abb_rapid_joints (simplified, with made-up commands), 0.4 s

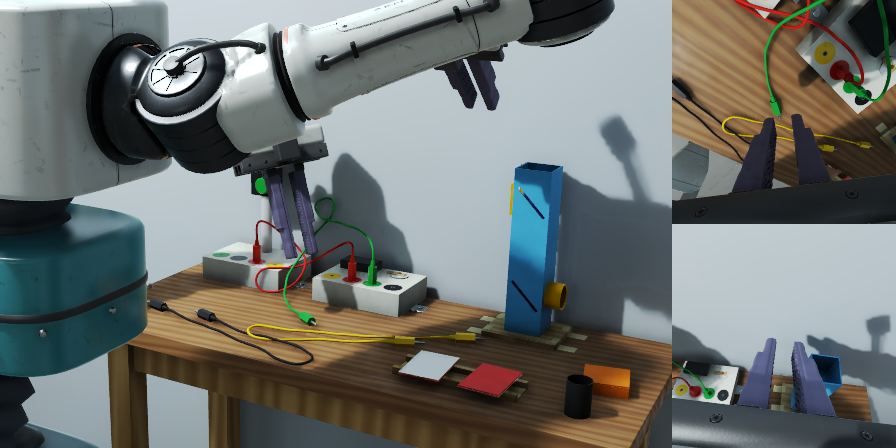R joints 136 62 -122 114 -109 60 59, 588 -310 326, 77 -2 -64, -3 -100 0, 20. L joints 76 2 -70 59 -96 87 -76, 518 -81 102, -10 -32 -94, 77 -63 13, 20. Torso joints 308. Base. Camera -644 -724 493, 86 44 -26, 46 -89 2
T_ROB_R: MoveAbsJ [136.1,62.2,-122.4,114.0,-109.3,59.6,59.4], v10, fine, tool0;
T_ROB_R: g_MoveTo 19.6;
T_ROB_L: MoveAbsJ [76.4,1.5,-70.2,59.5,-96.2,87.4,-75.6], v10, fine, tool0;
T_ROB_L: g_MoveTo 19.6;
Set_torso [307.6];
Set_base [0.0,0.0,0.0];

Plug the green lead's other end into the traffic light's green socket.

T_ROB_L: MoveAbsJ [71.6,3.4,-65.8,52.7,-89.6,86.8,-76.3], v80, fine, tool0;
Set_base [-0.1,0.0,0.0];
